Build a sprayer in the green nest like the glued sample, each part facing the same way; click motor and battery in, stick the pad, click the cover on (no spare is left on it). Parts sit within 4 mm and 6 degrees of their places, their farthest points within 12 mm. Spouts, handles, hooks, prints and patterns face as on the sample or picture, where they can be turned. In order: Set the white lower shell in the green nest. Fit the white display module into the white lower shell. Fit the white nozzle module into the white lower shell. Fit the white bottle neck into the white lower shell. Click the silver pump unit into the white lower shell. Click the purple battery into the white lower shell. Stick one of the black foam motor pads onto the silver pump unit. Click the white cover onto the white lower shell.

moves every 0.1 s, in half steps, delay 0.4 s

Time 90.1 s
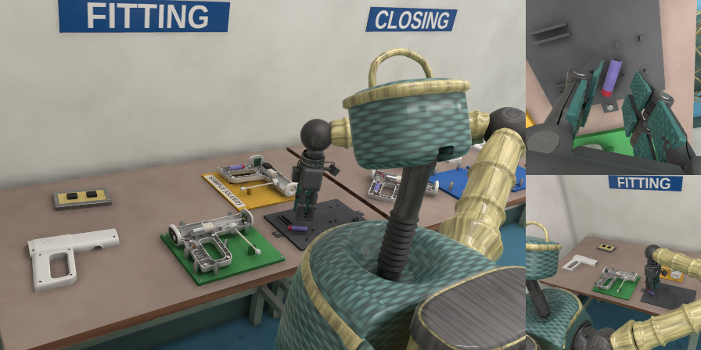C527 R550681568500600500504500400034e668601557

R509532501
R509542501
R503540499502500501500
R498532499
R498522499
hold
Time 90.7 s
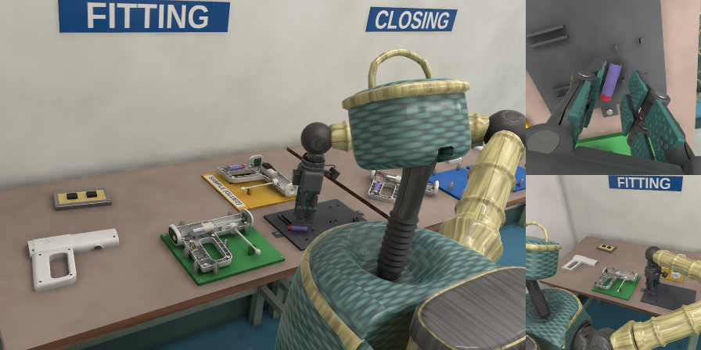C527 R552687568500600500504500400029e669604558

R501504498
R500502500
hold
R500502500500500500480
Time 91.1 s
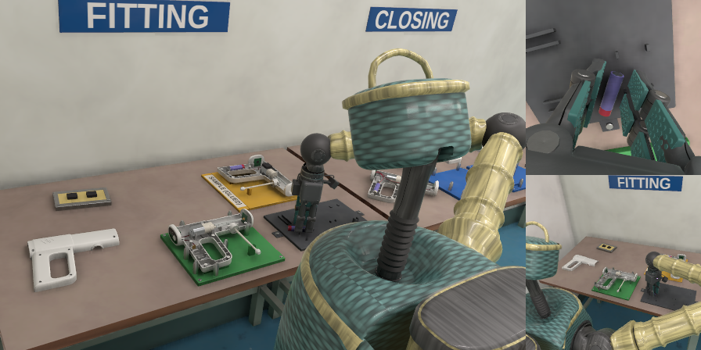C527 R551692568500600500504500400029e668606559

hold
hold
hold
R500506500498500499497
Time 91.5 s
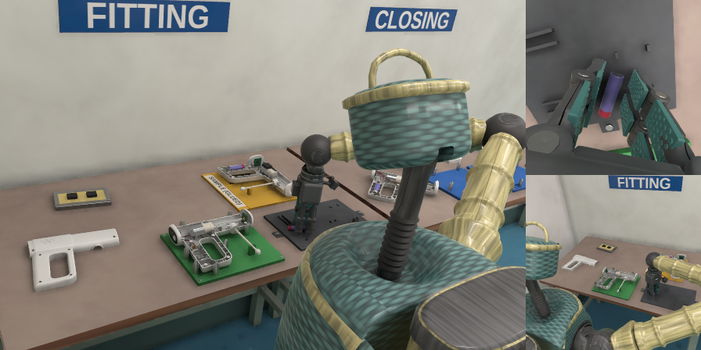C527 R551692568500600500504500400024e669606559

R500506500
R500510500500500500503
hold
hold
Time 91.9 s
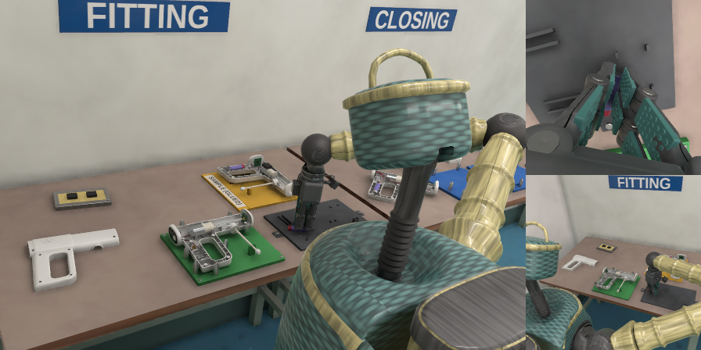C527 R552691568500600500504500400004e669605559

hold
hold
R500500500500500500500
hold
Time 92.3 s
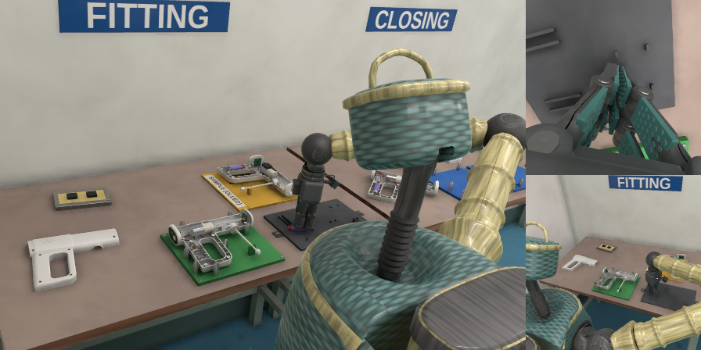C527 R551691568499600501504501400008e669606559

hold
hold
hold
R498504496498500499500
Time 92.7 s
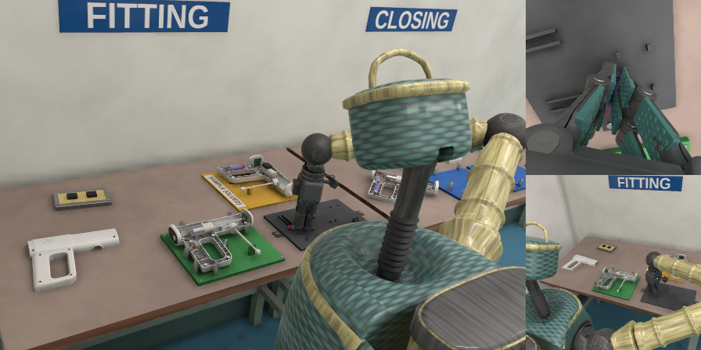C527 R551691568499600501504501400008e669606559

R499508495
hold
hold
hold
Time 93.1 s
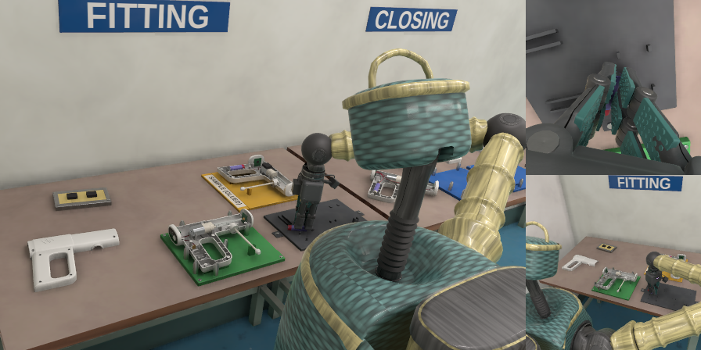C527 R551691568499600501504501400008e669605559

R500500500500500500500
hold
hold
hold
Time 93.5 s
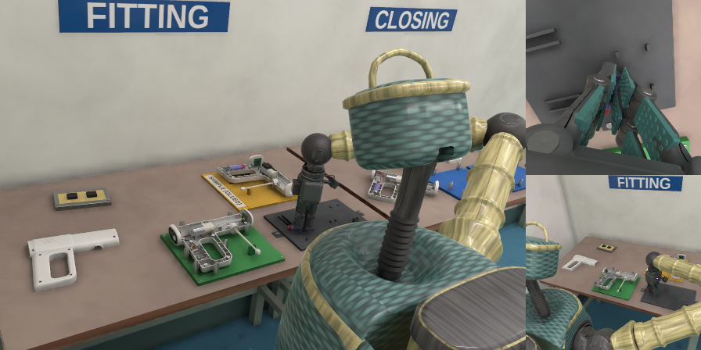C527 R551691568499600501504501400008e669605559

hold
hold
hold
hold
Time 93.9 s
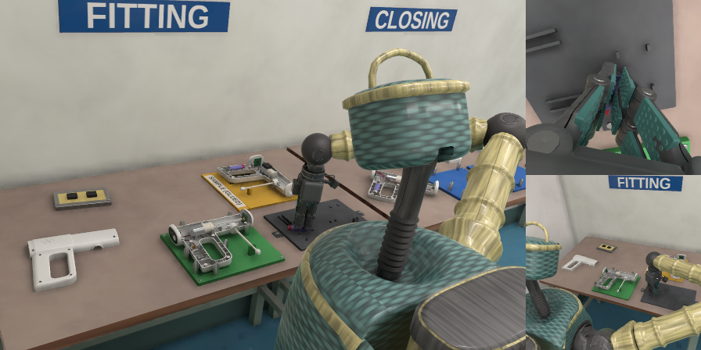C527 R551691568499600501504501400008e669605559

hold
R500500500500500500522
hold
hold
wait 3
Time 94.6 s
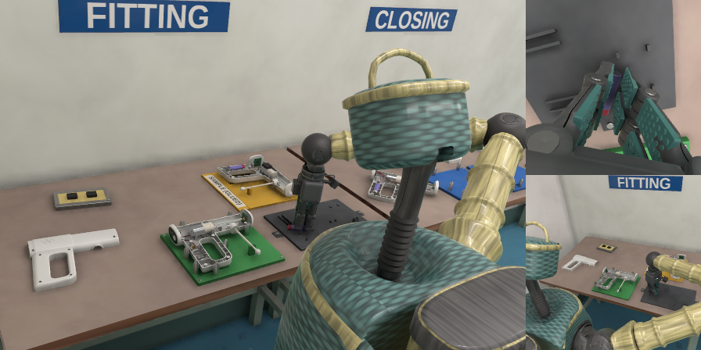C527 R552691568499600501504501400031e669605559

R499492497498500499500
R499482495
R498466496
R498456499
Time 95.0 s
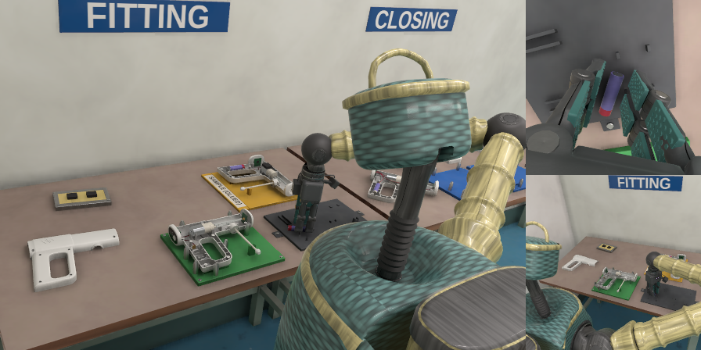C527 R552691568499600501504501400030e669605559

R500462500
R500474500
R499486497
hold
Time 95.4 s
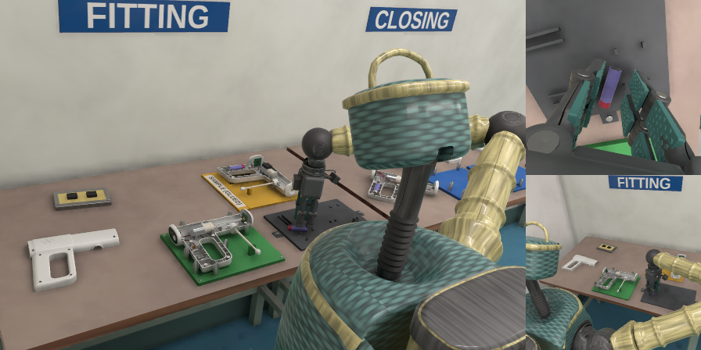C527 R551683568499600500504500400030e669603557

hold
hold
R481502501e476496509
R463506500e456488516
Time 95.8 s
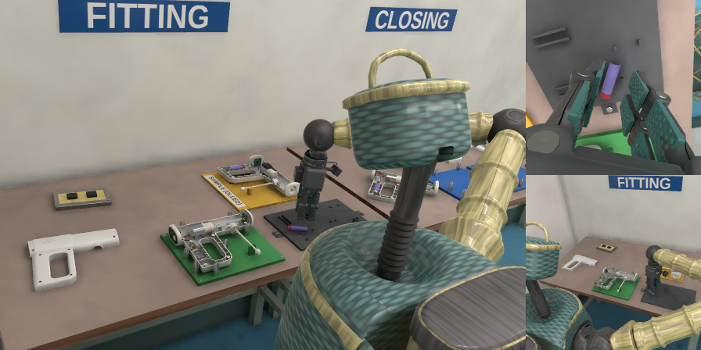C527 R551681567500600500504500400030e670601556

R454518499501500498500e449486521
R459528499
R476534498500500500500
R491534499
R498520499
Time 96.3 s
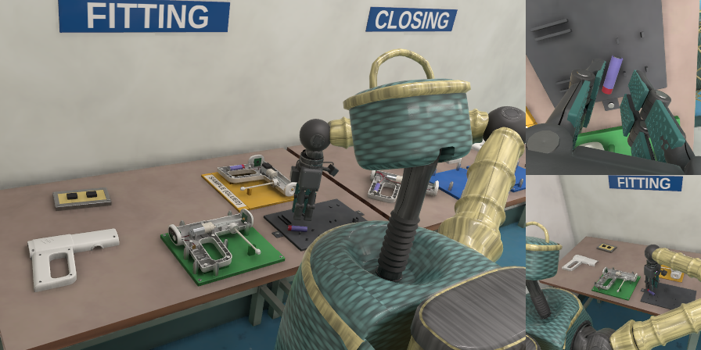C527 R546682568500600500504500400030e663599559

R500506500
hold
hold
R499502497
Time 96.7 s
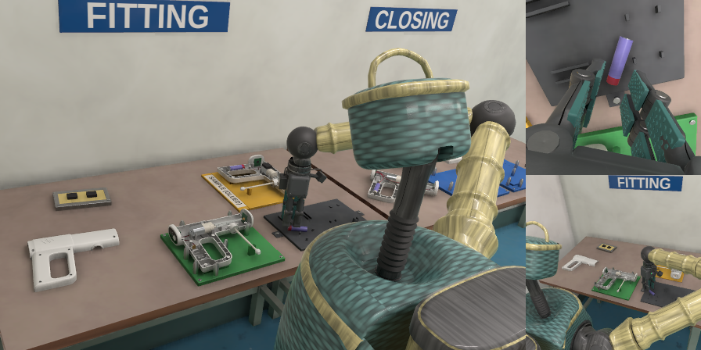C527 R542689567501600500504500400030e658600562

R499506497
R500510500
R500512500
R500512500
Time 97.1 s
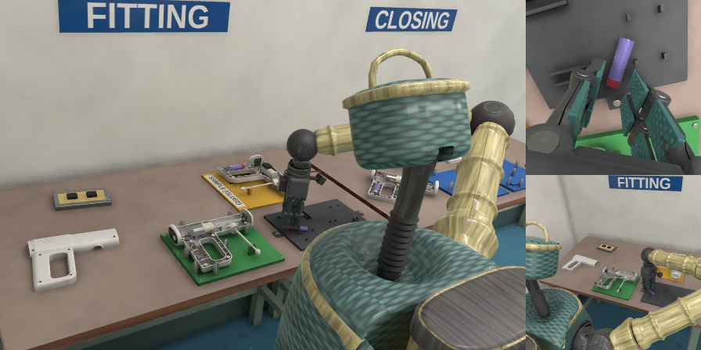C527 R542689568500600500504500400030e658600562

R499508497
hold
hold
hold
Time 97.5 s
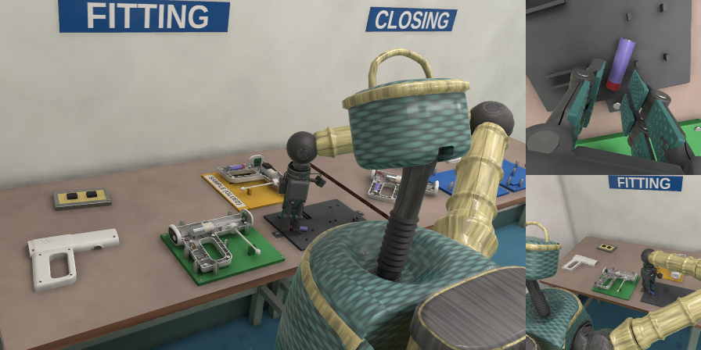C527 R542691567500600500504500400030e658600562

R500500500500500500479
hold
hold
hold
hold
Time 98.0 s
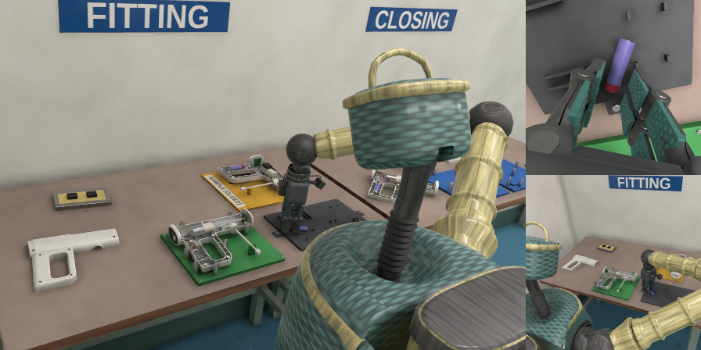C527 R542692567500600500504500400030e658600562

hold
R498500499500500500495
hold
hold
